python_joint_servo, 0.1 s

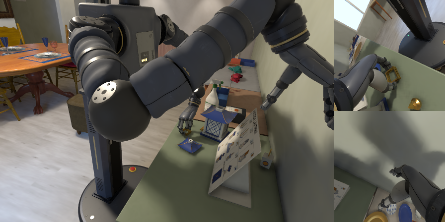R joints 75 43 -47 102 55 -98 42, 592 -228 435, 0 0 -100, 100 0 0, 96, tips 15 -12 123, 21 106 124, 4 106 125, -13 107 122, -28 104 102. L joints 27 72 -84 116 91 -30 -94, 248 224 17, 20 -8 -98, 36 93 -1, 42, tips 15 -17 125, 23 -74 126, 7 -74 125, -10 -40 66, -22 -39 59. Torso joints 667. Base. Camera 482 -662 607, -33 82 -47, 91 40 6
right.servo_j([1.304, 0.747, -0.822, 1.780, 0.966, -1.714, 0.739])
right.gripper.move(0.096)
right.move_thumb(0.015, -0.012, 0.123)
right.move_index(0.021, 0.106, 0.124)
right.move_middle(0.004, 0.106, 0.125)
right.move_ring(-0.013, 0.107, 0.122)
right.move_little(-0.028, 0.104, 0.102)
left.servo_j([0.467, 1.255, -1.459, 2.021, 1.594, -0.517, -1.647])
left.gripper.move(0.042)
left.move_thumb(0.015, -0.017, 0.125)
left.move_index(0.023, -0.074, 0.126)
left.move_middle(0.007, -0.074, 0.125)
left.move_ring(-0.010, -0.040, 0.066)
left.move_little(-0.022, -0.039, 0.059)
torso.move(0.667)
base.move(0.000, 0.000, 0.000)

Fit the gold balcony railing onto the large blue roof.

right.servo_j([1.304, 0.746, -0.822, 1.778, 0.965, -1.714, 0.739])
left.servo_j([0.467, 1.253, -1.460, 2.019, 1.590, -0.516, -1.646])
left.gripper.move(0.024)
left.move_thumb(0.017, -0.036, 0.121)
left.move_index(0.023, -0.068, 0.124)
left.move_middle(0.006, -0.065, 0.123)
left.move_ring(-0.010, -0.040, 0.063)
left.move_little(-0.021, -0.039, 0.057)
